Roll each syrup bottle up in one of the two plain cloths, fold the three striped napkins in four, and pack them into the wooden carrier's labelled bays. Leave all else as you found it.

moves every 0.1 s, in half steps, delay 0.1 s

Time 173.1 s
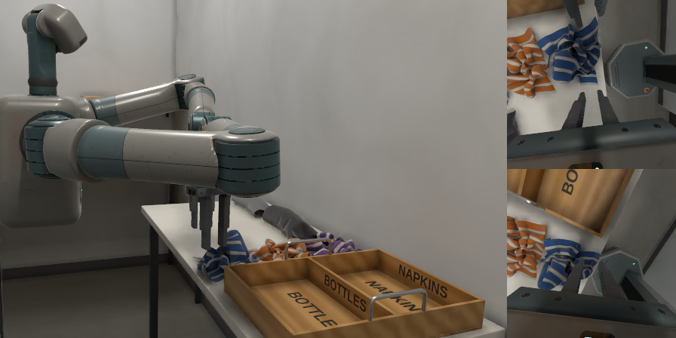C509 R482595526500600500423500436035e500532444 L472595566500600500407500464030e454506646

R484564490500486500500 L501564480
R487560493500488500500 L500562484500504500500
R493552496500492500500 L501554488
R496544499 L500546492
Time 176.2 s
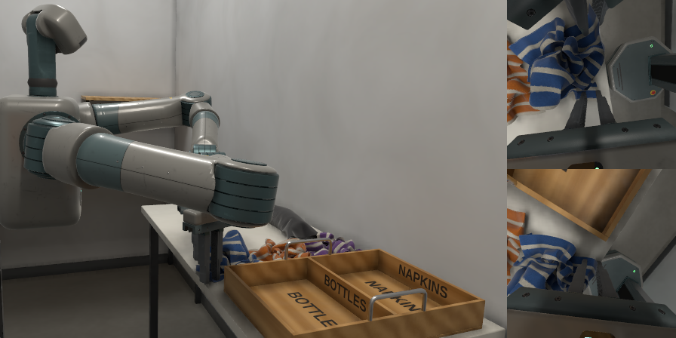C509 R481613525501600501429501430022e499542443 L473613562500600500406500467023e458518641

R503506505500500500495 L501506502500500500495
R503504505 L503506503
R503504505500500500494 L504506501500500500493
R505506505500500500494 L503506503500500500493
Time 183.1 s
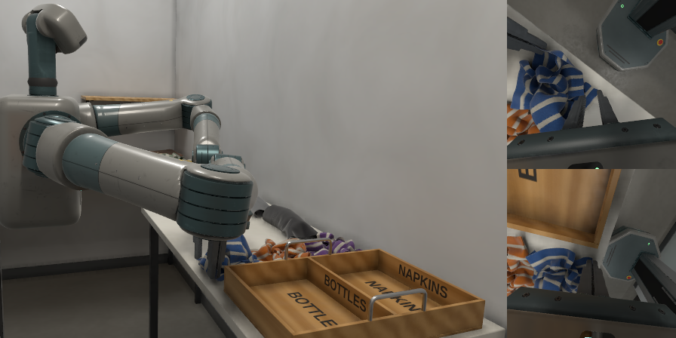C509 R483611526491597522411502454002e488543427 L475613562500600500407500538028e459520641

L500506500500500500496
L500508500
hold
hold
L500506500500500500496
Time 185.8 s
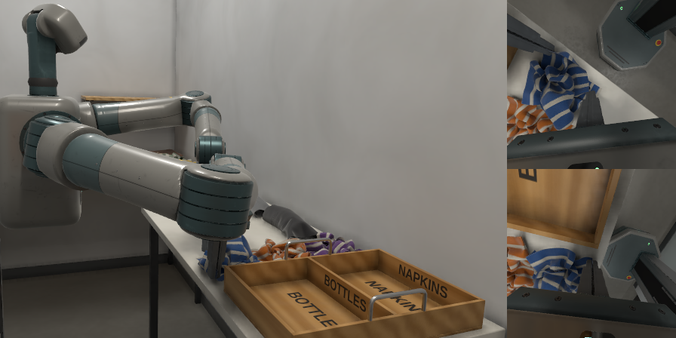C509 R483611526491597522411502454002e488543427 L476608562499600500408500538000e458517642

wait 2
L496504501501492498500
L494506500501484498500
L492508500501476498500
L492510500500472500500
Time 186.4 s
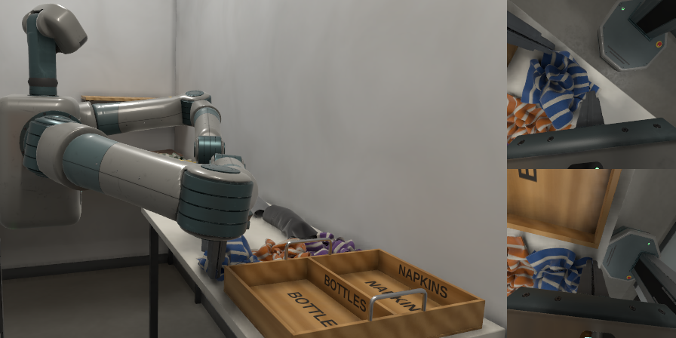C509 R483611526491597522411502454002e488543427 L476608562500600500406500533000e458517641

L490512499500468500500
L489512501500464500500
L492512500500464500500e501498496
L492512500500466500500
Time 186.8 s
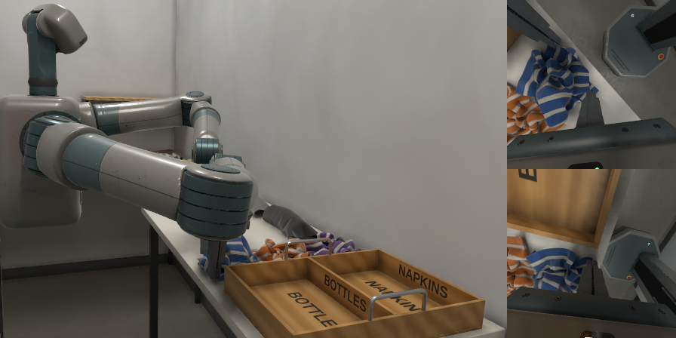C509 R483611526491597522411502454002e488543427 L474610562500600500401500514000e458518641

L494512500500468500500
L494512498500468500500
L496512499500468500500
L496512499501468498500
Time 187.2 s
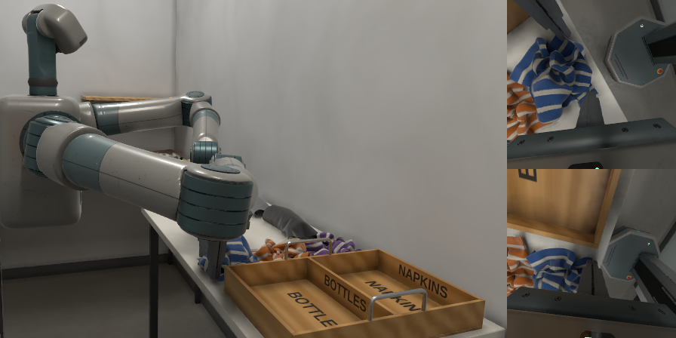C509 R483611526491597522411502454002e488543427 L474612561500600500400500495000e459518641

L498510501501472498500
L498508501500478500500
L498506501
hold
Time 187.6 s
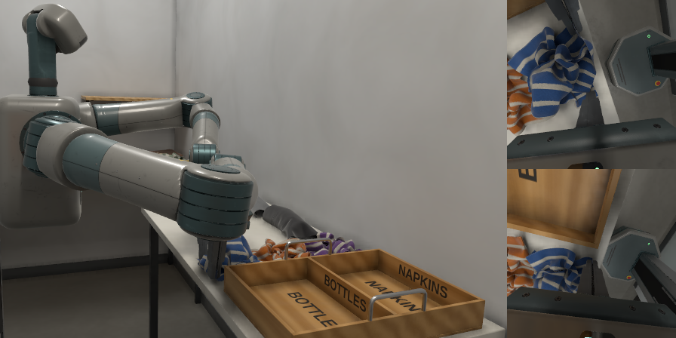C509 R483611526491597522411502454002e488543427 L473613561500600500402500480000e459519640

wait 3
L498502501
L498504501
hold
L495504505
L491504510
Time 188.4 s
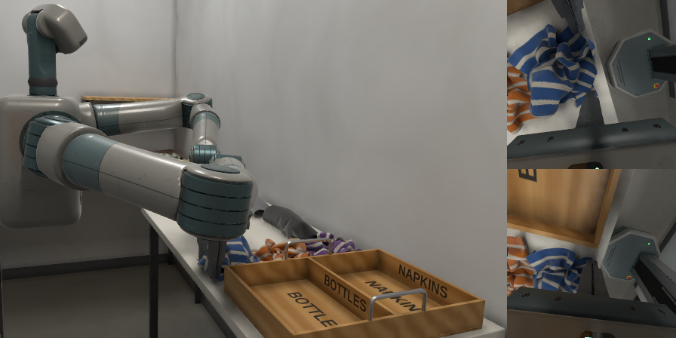C509 R483611526491597522411502454002e488543427 L473613561500600500402500478000e459519641

L485504517
L482504522
L477504523
L477504525
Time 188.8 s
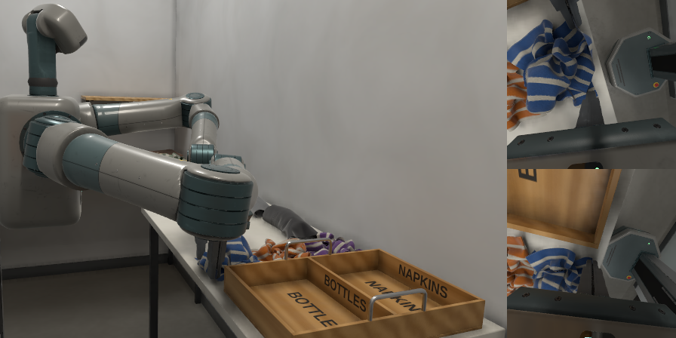C509 R483611526491597522411502454002e488543427 L471613564500600500402500478000e458519643

L476504527500500500500
L476506527
L479506525
L479504523
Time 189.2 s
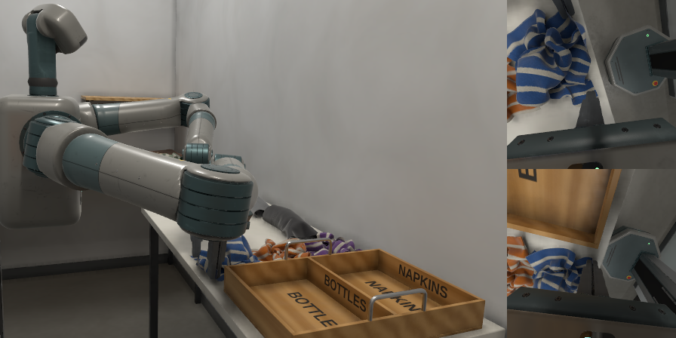C509 R483611526491597522411502454002e488543427 L468613568501600500402500478000e456519648

L483504518
hold
hold
hold
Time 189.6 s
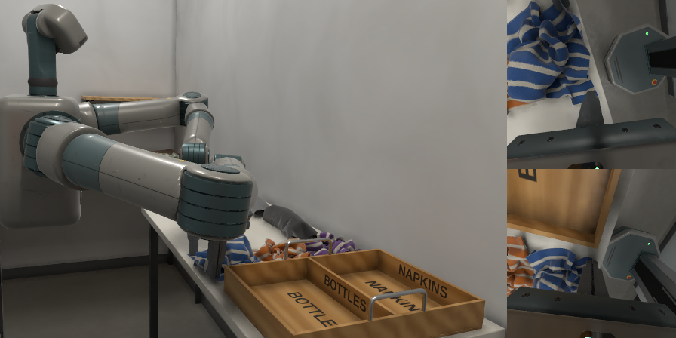C509 R483611526491597522411502454002e488543427 L466613570500600500402500478000e455519650

hold
hold
L497498503500500500510
L499490502500500500513
L501482502
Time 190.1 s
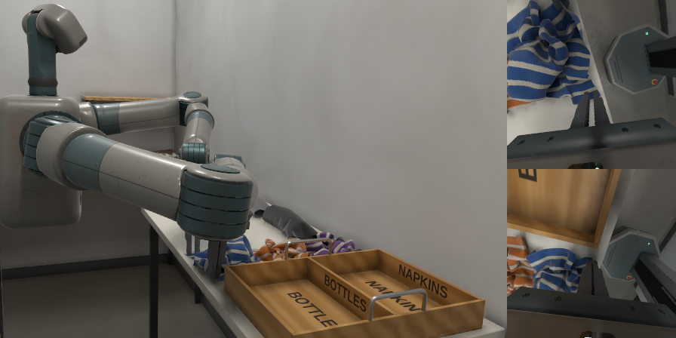C509 R483611526491597522411502454002e488543427 L466613571500600500402500478013e455518650

L503478503500500500510
L505482503
L510486503500500500510
L515492504
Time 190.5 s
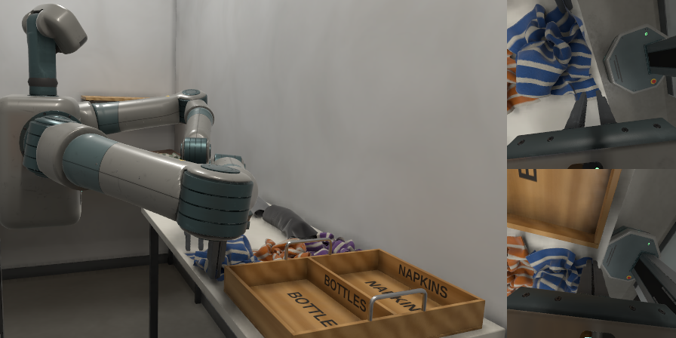C509 R483611526491597522411502454002e488543427 L467610571500600500402500478033e454517651

L519494505500500500511
L519496505
L516496502
hold
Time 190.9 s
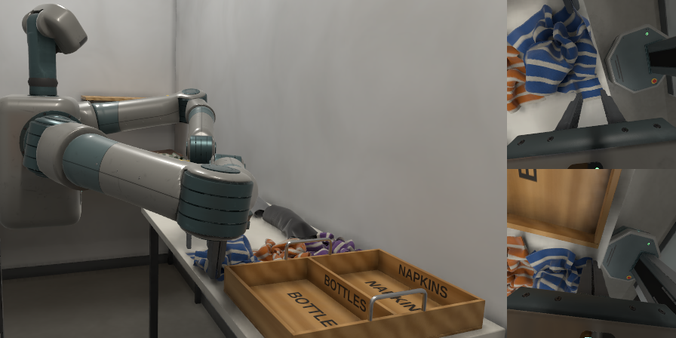C509 R483611526491597522411502454002e488543427 L471609572500600500402500478044e454516651

hold
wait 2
L499506502
L499510504
L498514506
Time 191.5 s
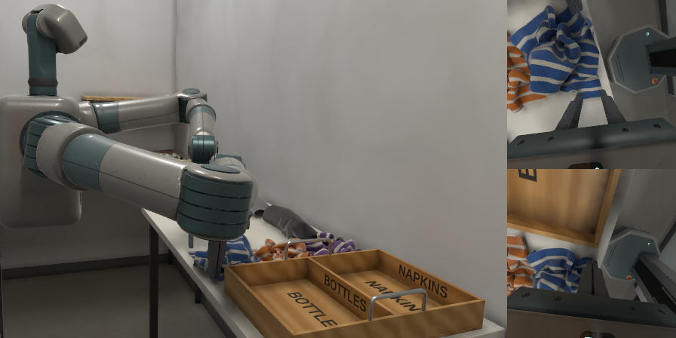C509 R483611526491597522411502454002e488543427 L471608572500600500402500478044e454516651

L500516506500502500500
L500518506
L500518506
L498516506
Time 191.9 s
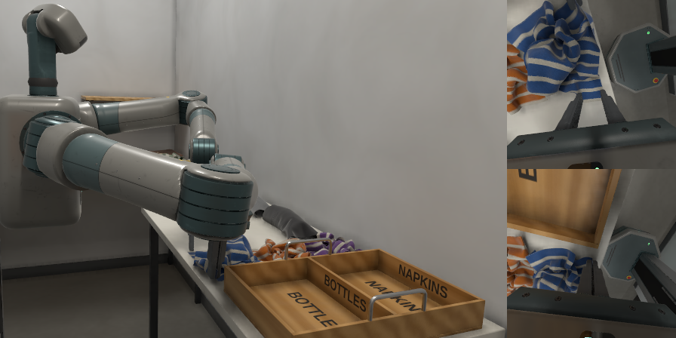C509 R483611526491597522411502454002e488543427 L472611573500600500402500479044e454518651

L499514504
hold
hold
L498502501
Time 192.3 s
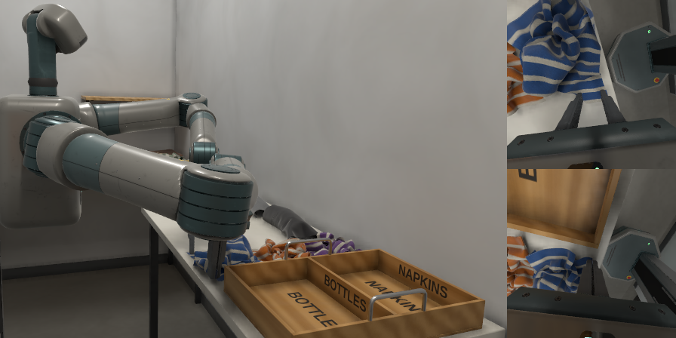C509 R483611526491597522411502454002e488543427 L472613573500600500402500479044e454519652

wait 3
L498504501
L498508501
hold
L498510501
L498508501
L499508502502500501494
hold
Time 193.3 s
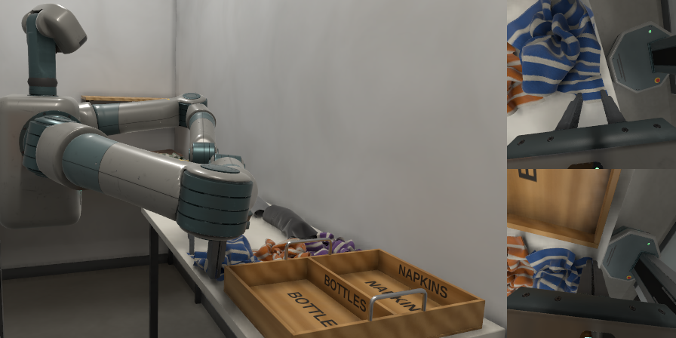C509 R483611526491597522411502454002e488543427 L472613573500600500402500479042e454520652

L501508502500500500495
L501506502
L501506502500500500495
L504508501
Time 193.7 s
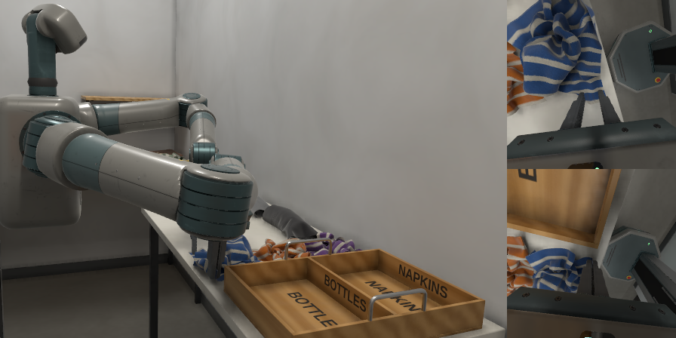C509 R483611526491597522411502454002e488543427 L472613574501600500402501479029e454520652

L504508501500500500494
hold
L501506502
hold
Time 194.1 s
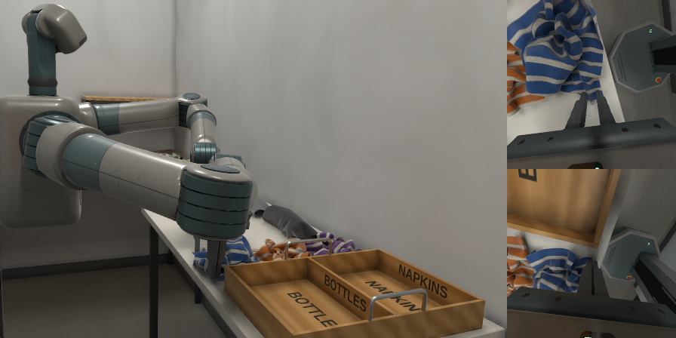C509 R483611526491597522411502454002e488543427 L473613574501600500402501479022e454520652

hold
hold
L499506502502500501495
L501508502
L502508501500500500490
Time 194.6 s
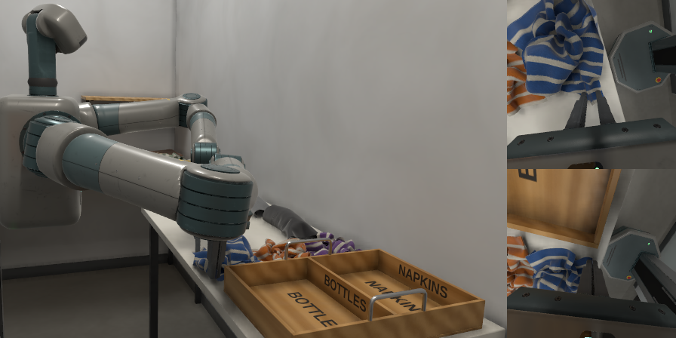C509 R483611526491597522411502454002e488543427 L473613574500600500402500479022e454520652

L504506501
L503506503500498500490
L503508503
L503508503500500500494
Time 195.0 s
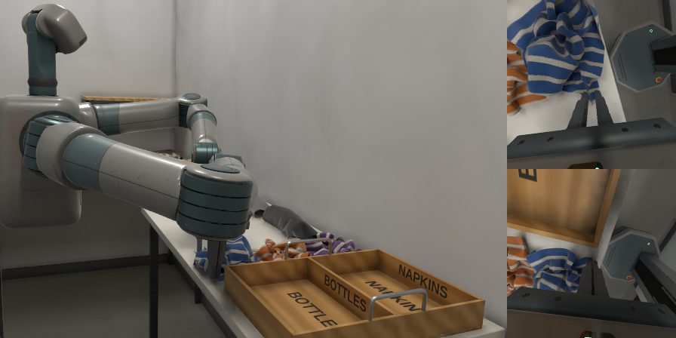C509 R483611526491597522411502454002e488543427 L474613574501600500402501479012e454520652

L501508502500500500494
L499506502500500500495
hold
hold
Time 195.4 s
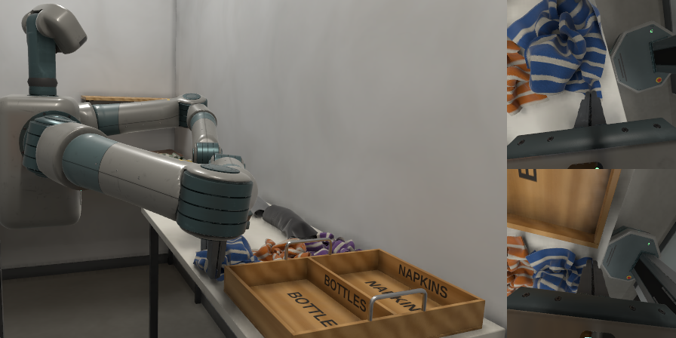C509 R483611526491597522411502454002e488543427 L474613574500600500402500479002e454520652

R503488503497502497500 L498496501500498500500
R509476504493504494500 L496482501501494498500
R514460510487506493500 L494466500501490498500
R515450512484506490500 L492454500501488496500
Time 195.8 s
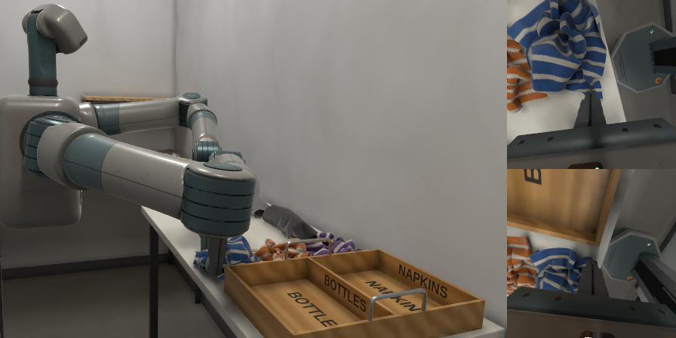C509 R484608526493598520411502455002e489542428 L474612574501600500403501477002e454519652

R519438515482508489500e543458555 L492446500501486496500
R521430516482508489500 L491440502501486496500
R520424518482508489500 L491432502501484496500
R518422519482508489500 L493430504501484496500
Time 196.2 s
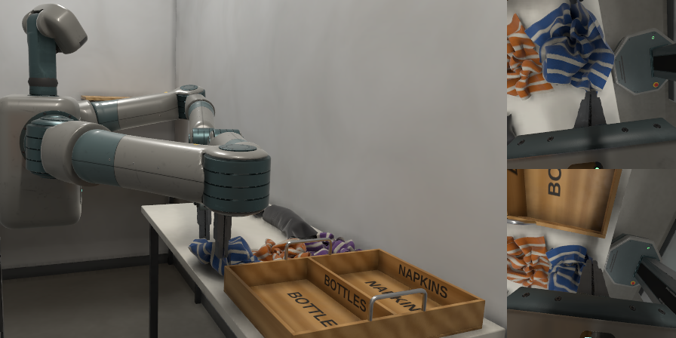C509 R488596529500600509409504459002e497534439 L473601574503600501405504468002e452511653

R515420521487506488500 L494426507503488497500e482442504
R513416522490504489500 L497422512503492495500e478438505
R510406525497502489500 L500412516504496493500e473434509
R507398527501502488500 L502402523505498489500e465430516
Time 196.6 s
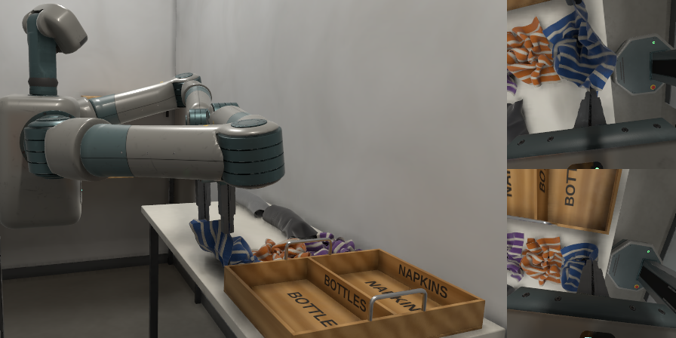C509 R490583532506600503408507461002e501527447 L473589575506600503407506463002e449503653

R506394533504502486500 L504394532505498489500e457428522
R503394534505502489500 L504392538505500489500
R500402537504500491500 L503400544504500491500
R498414541504500493500 L500414548503500490500
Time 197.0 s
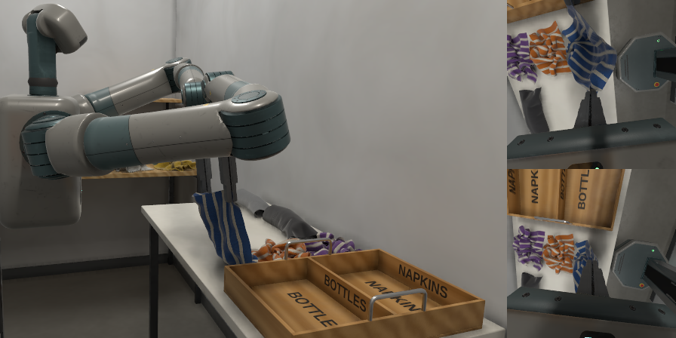C509 R492563539513599506409514462002e503513455 L473569582513599506408514463002e440489658

R492436547502500492500e508448550 L494434552
R488452555e509454558 L486452560503500495500
R480464569501500496500e513458576 L479464573
R474470582501500496500e514458588 L473470586
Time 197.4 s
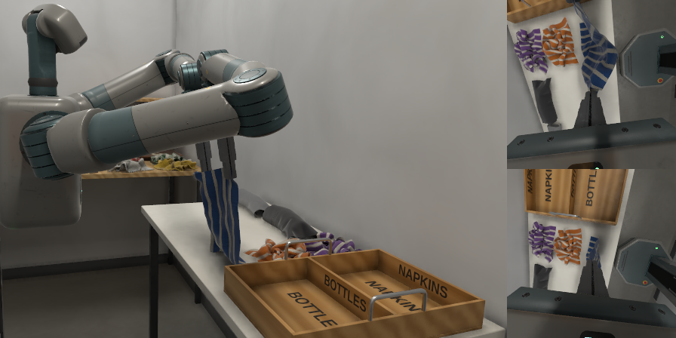C509 R491554546516598506409518462002e503507461 L472560590516598507409517463002e434485664

R468474599 L468472599501498498500
R463474610503500497500 L463474610501500498500
R459476617 L459476617e402512590
R456478619 L456480619502500499500e397514586
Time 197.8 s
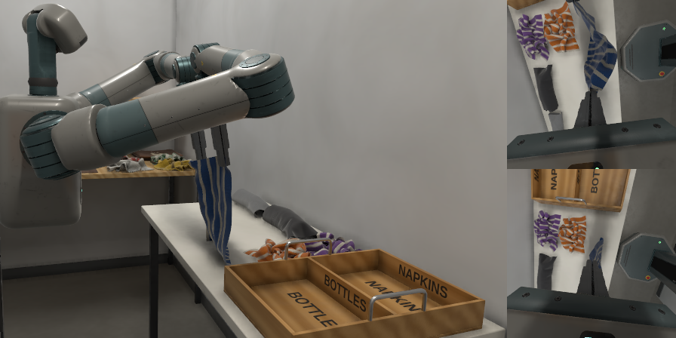C509 R485549563518598507409519462002e505500479 L467555607517598507409519463002e421485677

R457482617502500499500 L457482617
R458484613 L458484613
R460488605 L460486605502498499500
R465490594503500497500 L463490594
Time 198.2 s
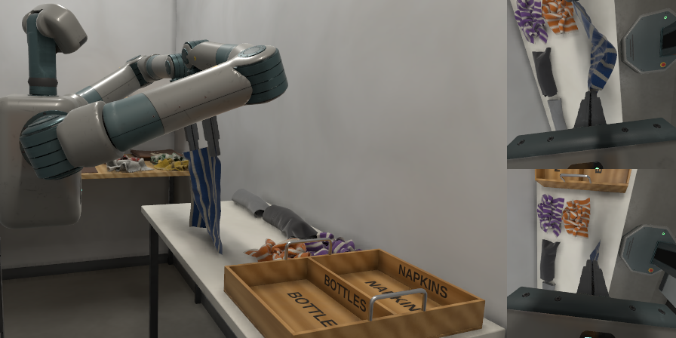C509 R478546583518598507409520462002e504494501 L460552627518598507409519463002e404489691

R469492577 L469492577
R476494560 L476494560
R484498535 L484498537
R492500516500500500500
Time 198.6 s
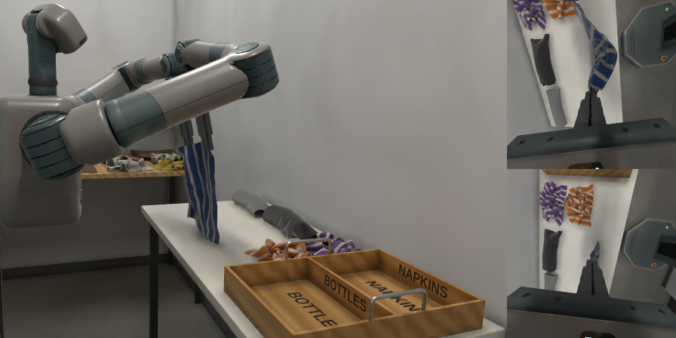C509 R473545596519598508410521463002e500491518 L455550641518598508410520462002e389495700

L497500503
hold
hold
hold
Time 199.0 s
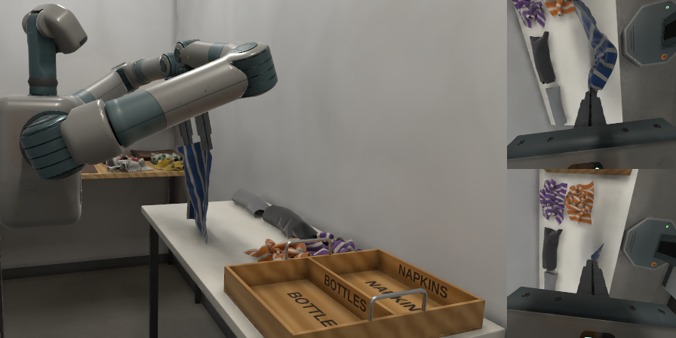C509 R472544597519598508410521462002e500491519 L454550641518598508410520462002e388495700

hold
hold
R502502494 L499500496
Le499494498
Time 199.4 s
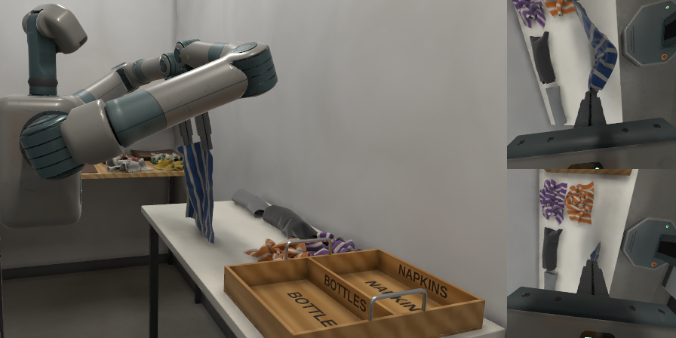C509 R472545597519598508410521462002e500491519 L454550641518598508410520462002e388495700

L499500496
hold
hold
L499502498
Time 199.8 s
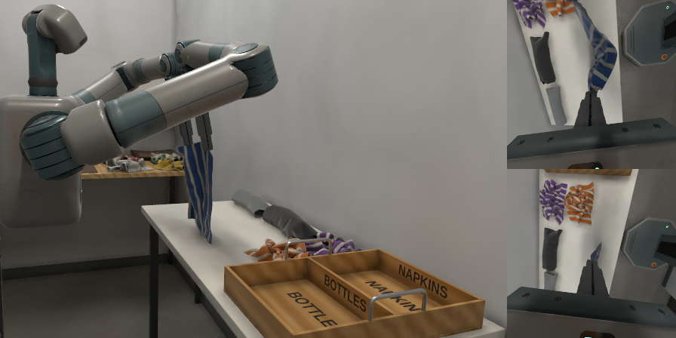C509 R473545597519598508410521462002e500491518 L454550641518598509410520462002e388494700

hold
hold
hold
hold
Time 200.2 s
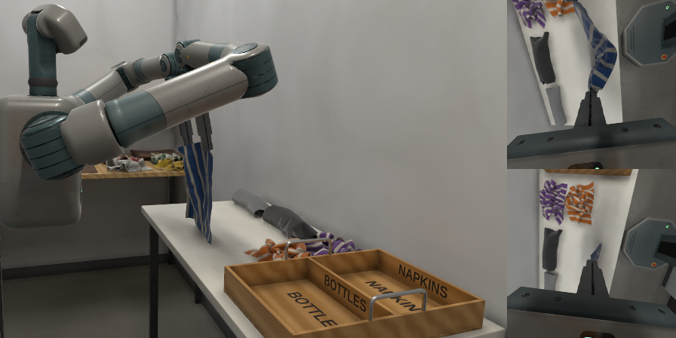C509 R473545597519598508410521462002e500491518 L454550641518598508410520462002e388494700

hold
hold
hold
hold
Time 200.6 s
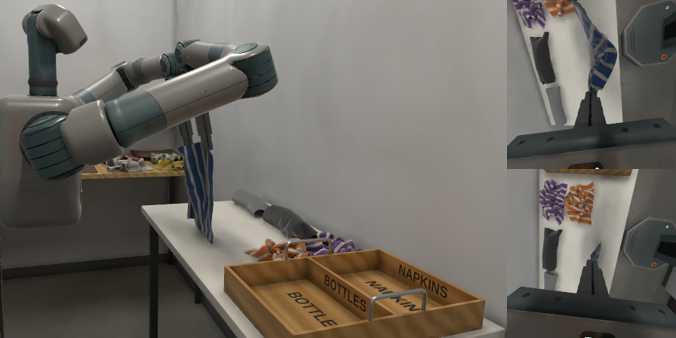C509 R473545597519598508410521462002e500491518 L454550641518598508410520462002e388494700

hold
hold
hold
hold
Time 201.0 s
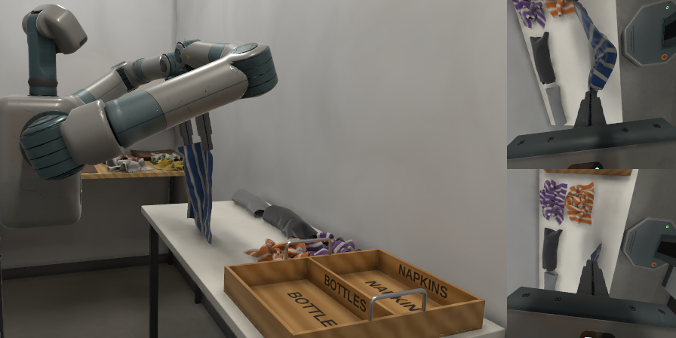C509 R473545597519598508410521462002e500491518 L454550641518598508410520462002e388494700

hold
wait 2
R499500498 L498500499
R500498494 L497498503
R501498490 L497498505
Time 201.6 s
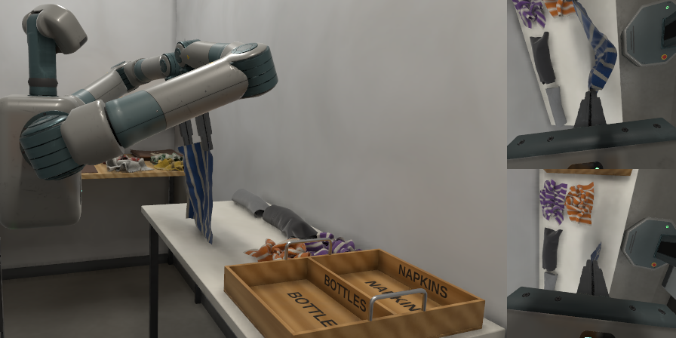C509 R473545597519598508410521462002e500491518 L454550641518598508410520462002e388494700

R501498488 L494498509
R504498486 L494498509
R504496486 L494496509
R504496486 L494496509
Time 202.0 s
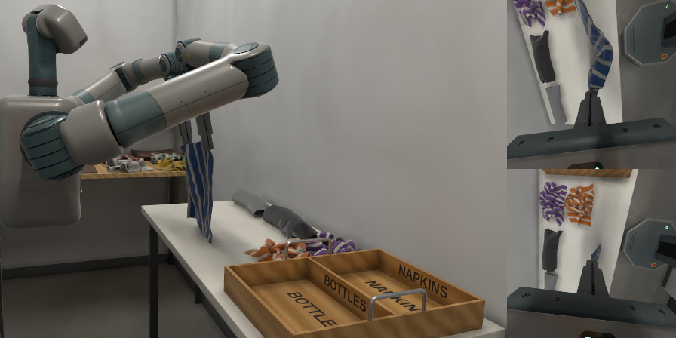C509 R473544595519598508410521462002e500491517 L454550643518598508410520462002e386495700

R504496486 L493496511
R504498486 L493498511
R504498486 L493498511
R504498486 L496498509
